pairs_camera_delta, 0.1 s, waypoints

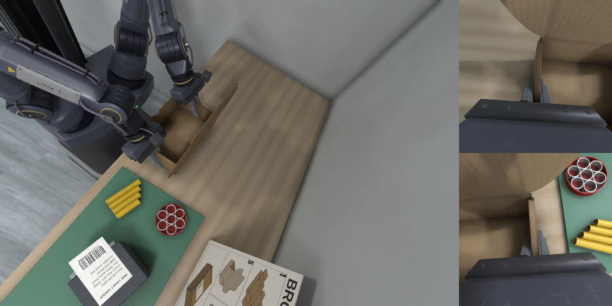R -211 28 663, 20 61 76, -49 74 -47, 9. L -111 -145 756, 21 62 75, -48 74 -47, 9. Base. Camera 1461, 24 -41 -88

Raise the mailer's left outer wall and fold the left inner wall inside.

R: position x=+0 y=+2 z=+0 rotation rx=-1.0 ry=+0.5 rz=+0.2 grip=-3 | L: position x=+0 y=+0 z=-1 rotation rx=+0.1 ry=-0.1 rz=+0.0 grip=-2 | base forward=+0 left=+1 turn_left=+0.0
